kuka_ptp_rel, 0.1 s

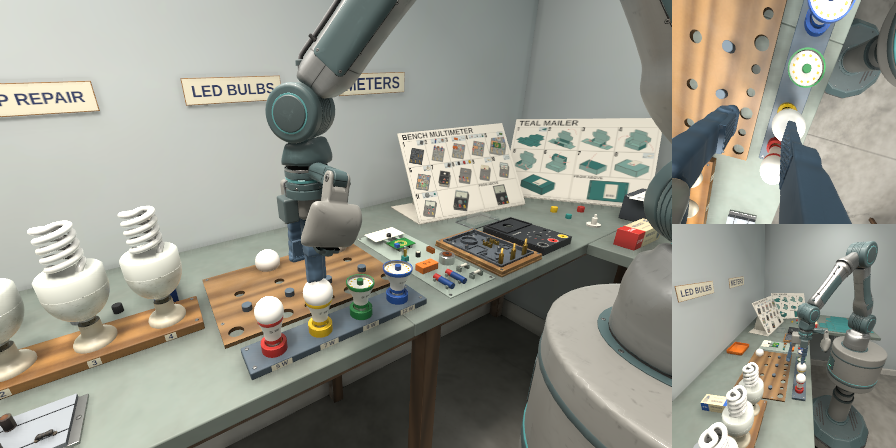R joints -42 23 114 0 42 -48, 390 320 118, 1 0 -100, -100 -1 -1, 55. Torso joints 136. Base. Camera -42 502 385, 82 -43 -37, -48 -87 -6

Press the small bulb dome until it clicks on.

; hold
